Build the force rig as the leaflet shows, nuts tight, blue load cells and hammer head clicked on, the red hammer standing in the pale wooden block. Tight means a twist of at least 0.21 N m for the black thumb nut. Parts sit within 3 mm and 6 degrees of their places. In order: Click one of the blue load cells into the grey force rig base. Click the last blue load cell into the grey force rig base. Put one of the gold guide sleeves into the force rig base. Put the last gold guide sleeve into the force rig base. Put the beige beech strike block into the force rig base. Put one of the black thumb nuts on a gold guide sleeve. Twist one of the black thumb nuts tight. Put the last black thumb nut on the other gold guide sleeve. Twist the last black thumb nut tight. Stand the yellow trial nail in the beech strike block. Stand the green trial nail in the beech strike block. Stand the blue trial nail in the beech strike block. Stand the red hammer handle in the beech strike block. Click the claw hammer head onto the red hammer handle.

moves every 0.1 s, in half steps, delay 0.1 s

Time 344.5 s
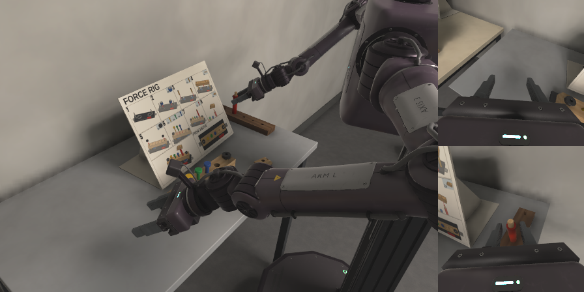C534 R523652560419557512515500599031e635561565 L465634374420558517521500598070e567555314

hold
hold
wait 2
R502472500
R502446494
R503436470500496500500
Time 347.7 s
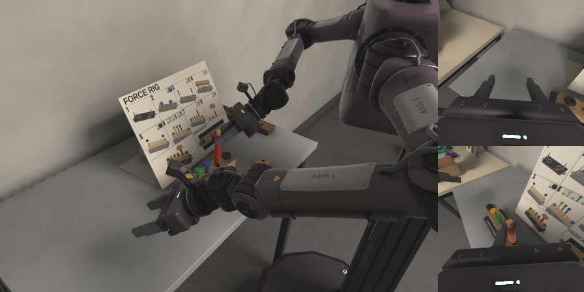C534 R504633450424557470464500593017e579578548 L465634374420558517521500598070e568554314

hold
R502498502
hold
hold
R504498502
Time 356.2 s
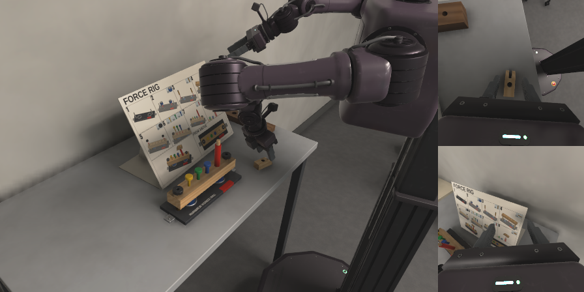C534 R514594533418557503503500600070e638553565 L549662478537589528560500420048e507564394

L498540498
L500532498
L502518498
L500504498502502500500
hold
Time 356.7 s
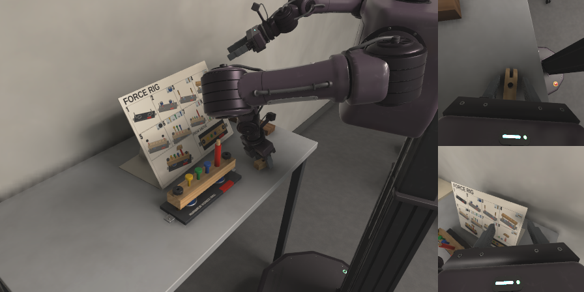C534 R514595533418557503504500600070e638553565 L549670478537589528560500420048e508569396

L500500496500500500460
L502500496500500500460
L502498498500500500460
hold
L500498498500500500460
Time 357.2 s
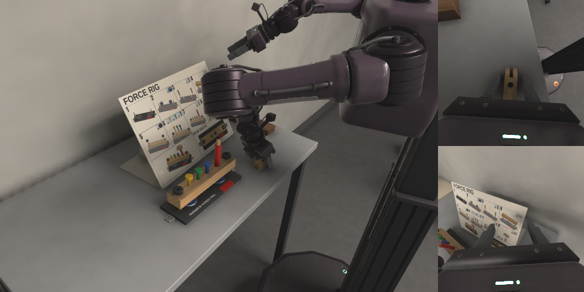C534 R514594533418557503504500600070e638553565 L549670478538588528559500420041e508569396

hold
hold
hold
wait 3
L502476498500494500500
L500456496500486500500
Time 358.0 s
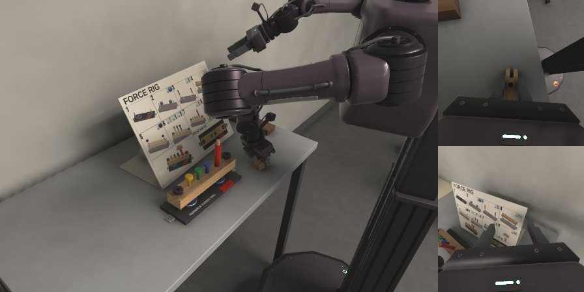C534 R514594533418557503504500600070e638553565 L549670478538588528559500420025e508569396

L496452494500476500500
L496458494500468500500
L494466490500464500500
L493470488500462500500
L493472486500462500500
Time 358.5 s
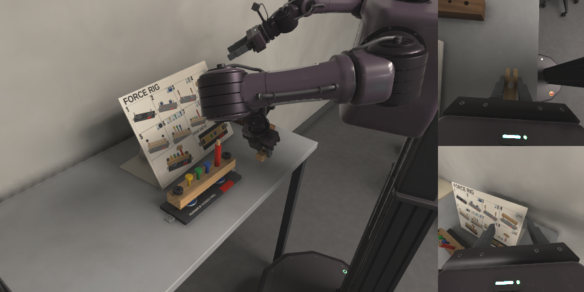C534 R514594532418557503503500600070e638553565 L548659476530589536577500436025e507566387

L493474484500462500500
L493478482500462500500
L493478484502464500500
L491478484502464500500
L491478484500462500500
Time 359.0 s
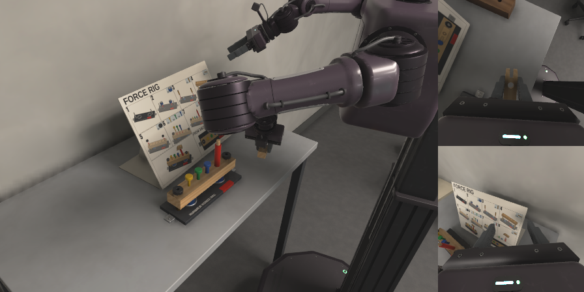C534 R514594533418557503503500600070e638553565 L545652472514588545596500471025e508566376

L491478484500462500500
L491478486500464500500
L491480486500464500500e498490496
L489480485500462502500
L487482485498462502500
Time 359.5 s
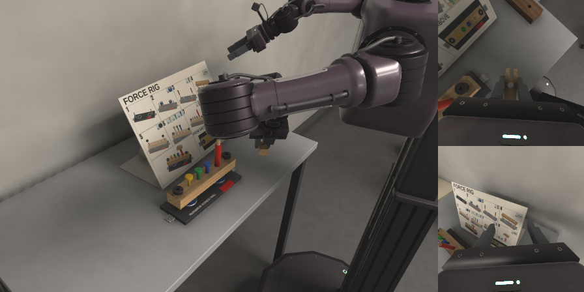C534 R514594533418557503504500600070e638553565 L542646468497588547600500507025e508565372

L487482485500462500500
L487482485500462500500
L487482485500464500500
L485482487500462500500
L483482485500462500500
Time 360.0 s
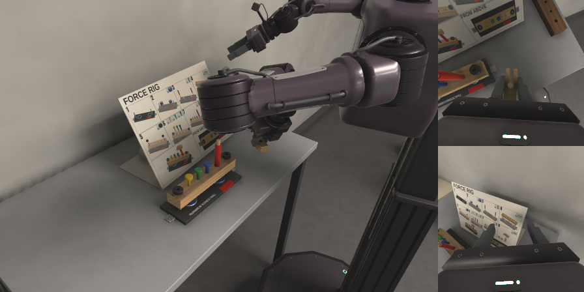C534 R514594533418557503504500600070e638553565 L538642465481588543591499541025e508564375

L483482487500462502500
L485484487498462500500e492472554
L483484487498462500500e491448562
L483484487500462500500e495434562
Re496498502 L483484487500462500500e499434562
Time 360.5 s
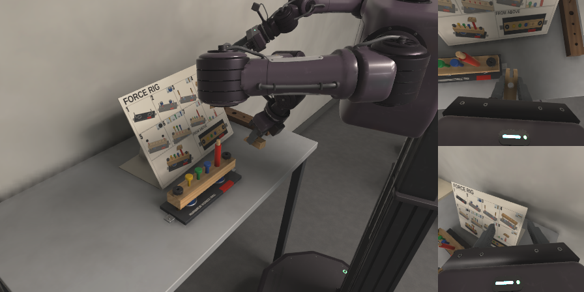C534 R514595533418557503504500600070e638553565 L533637462467588533571500571025e506558387

L483484487498462500500e507434558
L483484487500462500500e512436553
L483486485500462500500e518436551
L483484487500462500500e522436547
L483484487500462500500e524436539
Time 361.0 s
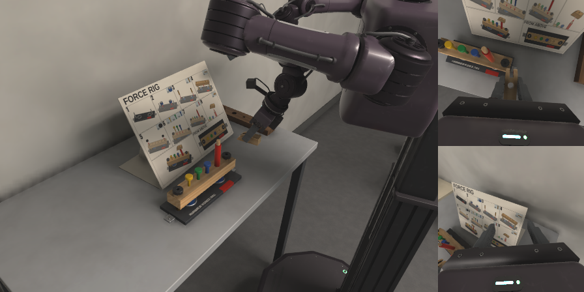C534 R514594533418557503504500600070e638553565 L528633459457588520542500591025e508539402

L483484487500462500500e526442535
L482484489500462500500e529446531
L480486489500462500500e531448529
L481486487500462500500e533450526
L480484489500462500500e533452522
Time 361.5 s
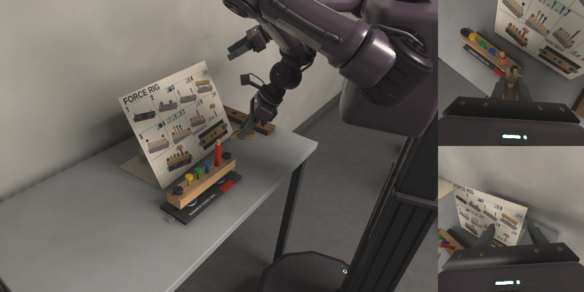C534 R514594533418557503504500600070e638553565 L522629457453588503506500600025e516523412

L482484489500462500500e531458519
L480484489500464500500e520476511
L481486487500464500500e516482509
L479486487500462500500e518480509
L478484489500462500500e510488506
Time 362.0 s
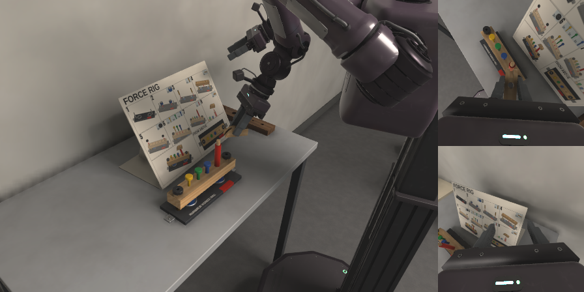C534 R514594533418557503503500600070e638553565 L516626454455588486471500596025e523514416

L480482489500464500500e506494502
L479482487500464500500e514486507
L479482487500462500500e512488507
L476482489500462500500e502500502
L475490487500462500500
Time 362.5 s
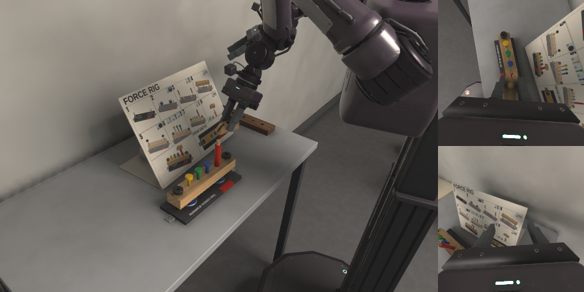C534 R514594533418557503504500600070e638553565 L510621451463588471439500579025e526510417

L472500489500464500500
L480524491500474500500
L490542494500486500500
L498534496
L502514498
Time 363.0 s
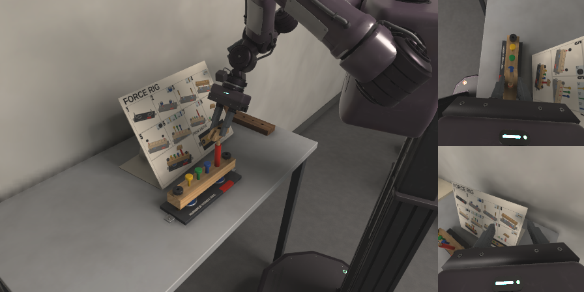C534 R514595533418557503504500600070e638553565 L505625450471588463422501562025e523515419

hold
hold
L500498496
hold
L500500498500498500500
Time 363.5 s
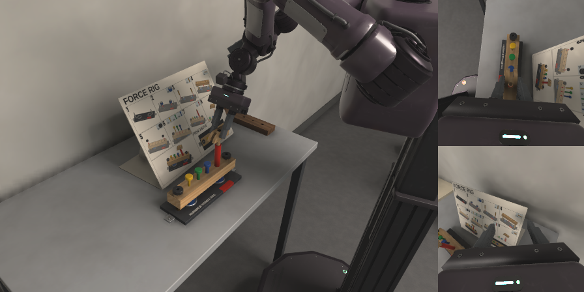C534 R514594533418557503504500600070e638553565 L505627450471588463422500562025e522517419

L502502498
L502504496500498500500
L500506496
L500508496
L502508498
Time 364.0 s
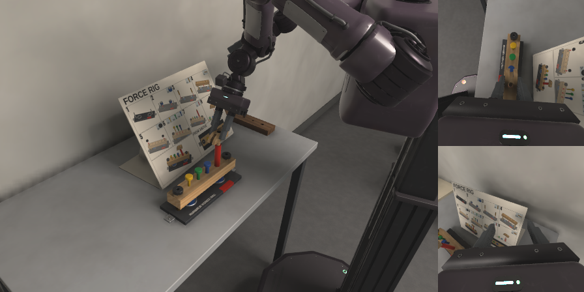C534 R514594533418557503504500600070e638553565 L505629450472588463421500561025e522518420

L502510498
L502510498
L500510498
L500510496
L502512496
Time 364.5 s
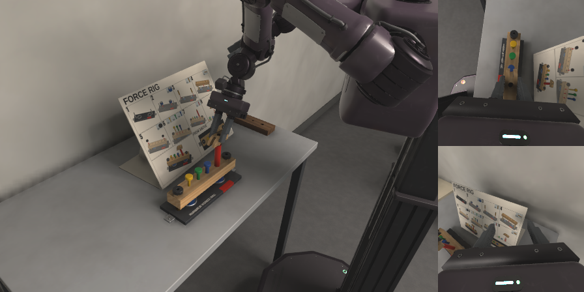C534 R514594533418557503504500600070e638553565 L505631450471588463421500561025e522519421

L502516496
L500516496
L502516496
L502520496
L502522496
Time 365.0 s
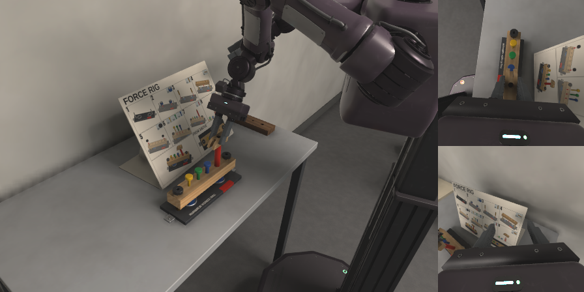C534 R514594533418557503504500600070e638553565 L505633450471588463421500561025e521521422

L500522496
L502522496
L500500498500500500500
L502498498502500498500
hold
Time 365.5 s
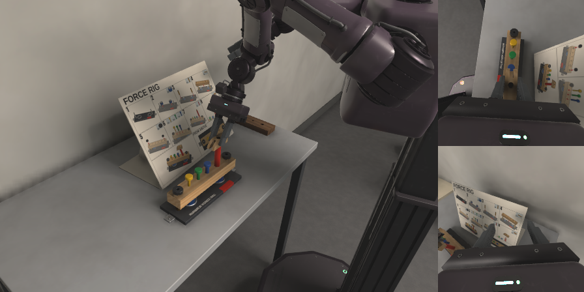C534 R514595532418557503504500600070e638553565 L505634450471588462421500561026e521522423

hold
hold
hold
L502498498500500500510
L502498496500500500509
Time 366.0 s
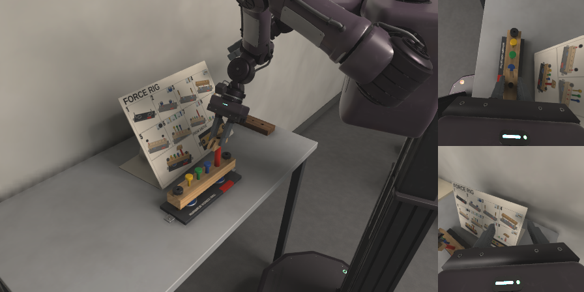C534 R514594533418557503504500600070e638553565 L505634450471588463421500561025e521522422

hold
hold
hold
hold
L500496498
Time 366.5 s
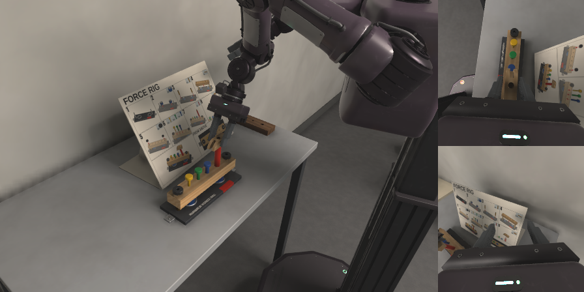C534 R514594533418557503504500600070e638553565 L505634450471588463421500561034e521522422

L500472498502504498500
L500448498504510498536
L500456500506520498500
L498476502508530496500
L494486502508536496500
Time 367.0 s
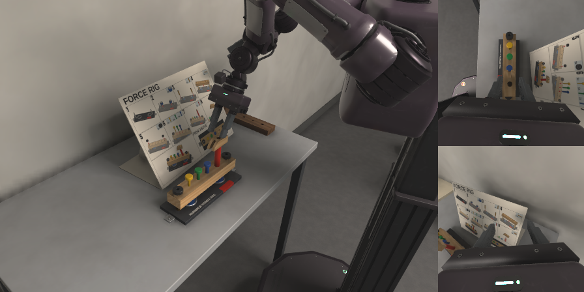C534 R514594532418557503503500600070e638553565 L505626450469590469428499570034e522516416

L492488504510536498500
L492490504510536498500e500478464
L492492504508538500500
L492492504508538502500
L492492504508536502500
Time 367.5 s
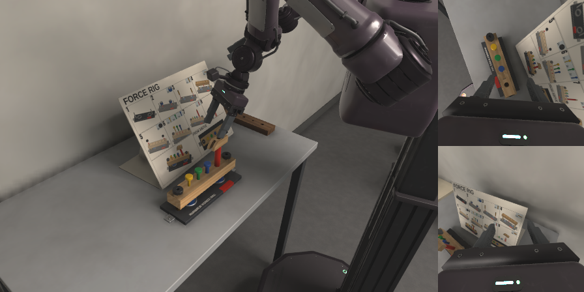C534 R514594533418557503503500600070e638553565 L502623452462592489457493590070e521509406

L490492504508536504500e486506451
L490494504508538504500e473524439
L492494504508536506500e469536435
L492492504508536508500e473538435
L492494504508536508500e485526443
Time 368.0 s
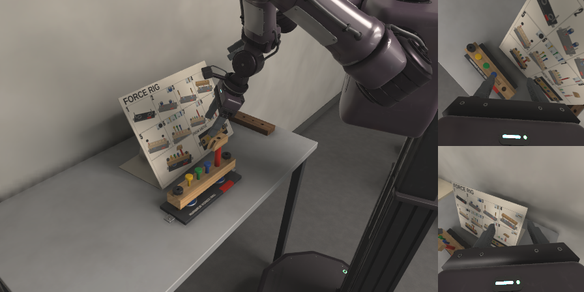C534 R514595532418557503503500600070e638553565 L499622454458590509491485598070e517512391

L492492504508536510500e494514450
L494492506505536512500e493524444
L494492504505536514500e491534440
L492492504507534514500e493542434
L490492504507534514500e497542432
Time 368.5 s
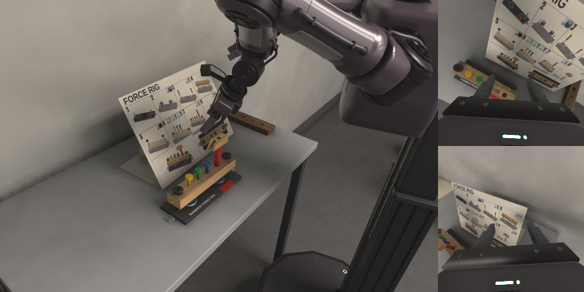C534 R514594533418557503503500600070e639553565 L497620455455585527523481596070e514519375

L492492504505534516500e501546432
L492490504505534518500e505548434
L492490504507532520500e509556434
L492490504507532520500e515550435
L492490504505532520500e519548441
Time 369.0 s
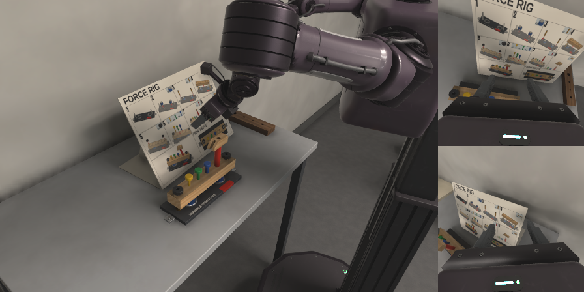C534 R514594532418557503503500600070e638553565 L494617457453574548557483581070e515532357

L492488504505532522500e523544445
L492488506507530524500e522542453
L490490506507528524500e524544455
L488500503507526522500
L486508503505522520500
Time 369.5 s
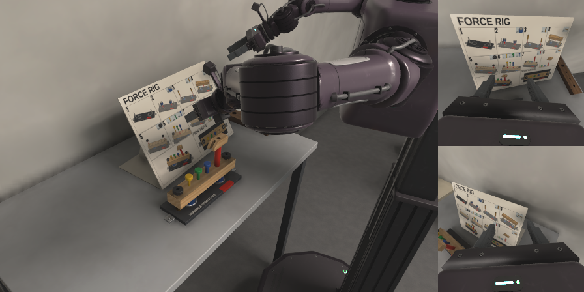C534 R514594532418557503503500600070e638553565 L491615459455562564579495561070e521544342

L492508502503512512500e504522492
L500506500e502518496
Le500512498
hold
hold
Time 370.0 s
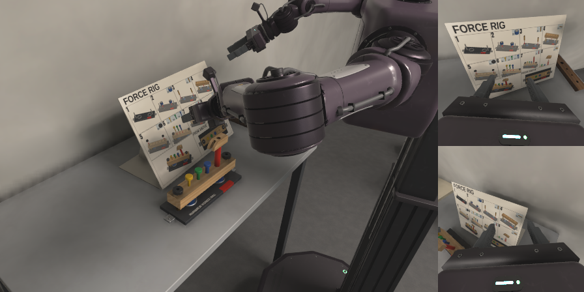C534 R514594532418557503503500600070e638553565 L489617459455557569584499555070e523549339

hold
hold
hold
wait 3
L485494471500490500500
L467488440500476500500
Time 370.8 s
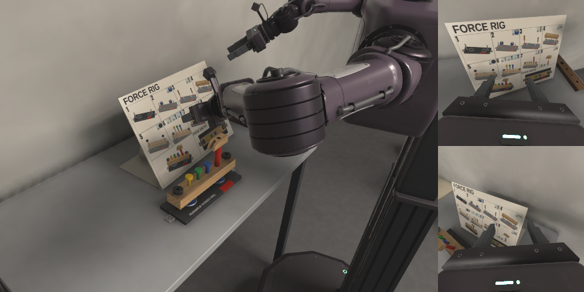C534 R514594532418557503504500600070e638552565 L489617459455557569583499555070e523549339

L457486426500468500500
L457486426500466500500
L459488432500464500500
L461490434500462500500
L461488434498462500500
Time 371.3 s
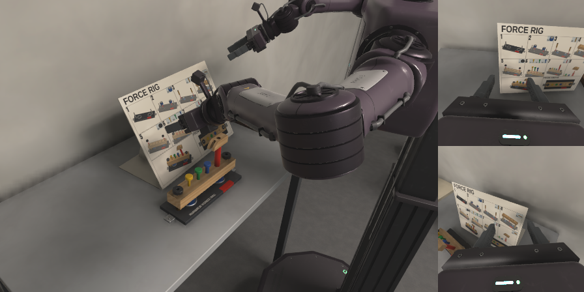C534 R514594532418557503503500600070e638552565 L477614439436557551562499578070e532550330

L461486434498462502500
L461488432500462502500
L461488428500462500500
L463488428500468500500e504490498
L465488436500474500500e502490496
